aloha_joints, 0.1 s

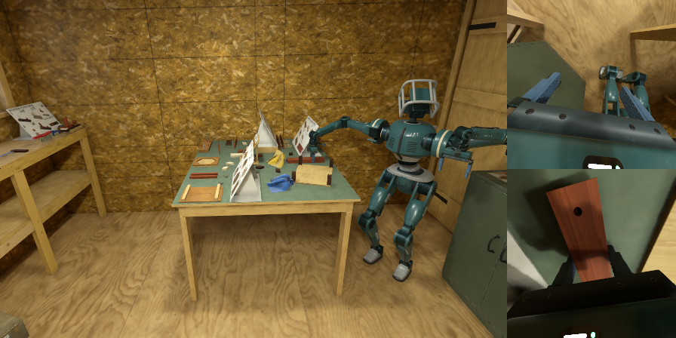R joints 85 106 -99 93 -90 77 -155, 261 -618 18, -1 -1 -100, 61 79 -1, 55. L joints 7 110 13 123 118 -95 36, 308 360 237, 0 0 -100, 0 -100 0, 110. Torso joints 340. Base. Camera 1955 787 839, -56 -73 -38, -79 62 -2
[0.125, 1.921, 0.231, 2.150, 2.060, -1.665, 0.621, 1.00, 1.492, 1.850, -1.735, 1.631, -1.574, 1.336, -2.704, 0.50, 0.340, 0.000, 0.000, 0.000]

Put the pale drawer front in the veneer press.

[0.129, 1.917, 0.228, 2.150, 2.058, -1.668, 0.621, 1.00, 1.498, 1.877, -1.665, 1.663, -1.575, 1.411, -2.697, 0.41, 0.341, 0.000, 0.000, 0.000]
